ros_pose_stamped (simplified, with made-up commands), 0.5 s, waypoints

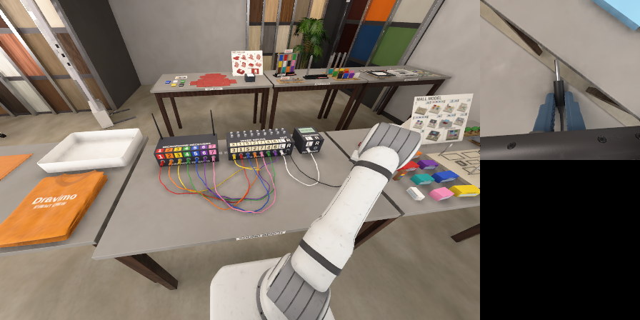R 526 -569 865, 23 -25 -94, -74 -67 0, 13. Base. Camera 5 140 1491, 73 -10 -68, -13 -99 0
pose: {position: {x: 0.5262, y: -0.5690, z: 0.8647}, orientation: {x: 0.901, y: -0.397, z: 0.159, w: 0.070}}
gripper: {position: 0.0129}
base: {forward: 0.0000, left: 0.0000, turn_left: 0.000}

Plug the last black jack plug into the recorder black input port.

pose: {position: {x: 0.5078, y: -0.5488, z: 0.8755}, orientation: {x: 0.902, y: -0.397, z: 0.157, w: 0.069}}
gripper: {position: 0.0000}
